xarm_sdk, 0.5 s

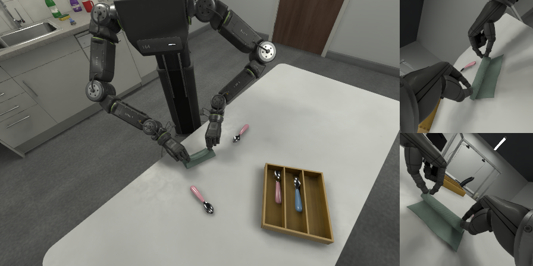R 526 97 41, 27 42 -87, 65 59 48, 0, tips 12 35 103, 14 47 105, 6 38 53, -8 36 47, -18 35 43. L 472 197 41, 39 -5 -92, -88 27 -39, 0, tips 13 -35 103, 14 -47 104, 6 -38 53, -8 -36 47, -18 -35 43. Camera 951 217 714, -64 -8 -76, 0 100 -10
right.set_servo_cartesian([525.7, 96.9, 41.2, 150.9, -6.6, 136.0])
right.set_gripper_position(0)
right.move_thumb(11.8, 34.6, 102.9)
right.move_index(13.7, 47.3, 105.0)
right.move_middle(5.5, 38.0, 52.9)
right.move_ring(-8.5, 36.2, 47.0)
right.move_little(-18.1, 34.9, 42.7)
left.set_servo_cartesian([471.9, 196.8, 40.5, -156.9, 3.5, -105.5])
left.set_gripper_position(0)
left.move_thumb(12.8, -34.6, 102.9)
left.move_index(13.9, -47.2, 104.3)
left.move_middle(5.6, -37.6, 53.0)
left.move_ring(-8.5, -35.8, 46.7)
left.move_little(-18.4, -35.4, 42.8)

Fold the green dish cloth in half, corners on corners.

right.set_servo_cartesian([553.5, 106.1, 48.3, 150.3, -6.5, 136.2])
right.move_thumb(15.0, 49.1, 97.1)
right.move_index(16.6, 30.3, 96.9)
right.move_ring(-8.6, 36.1, 46.9)
right.move_little(-17.8, 34.9, 42.7)
left.set_servo_cartesian([490.4, 199.4, 47.3, -156.3, 4.2, -105.5])
left.move_thumb(14.7, -48.1, 97.3)
left.move_index(16.4, -31.7, 97.4)
left.move_ring(-8.6, -35.4, 46.9)
left.move_little(-18.1, -35.5, 43.0)
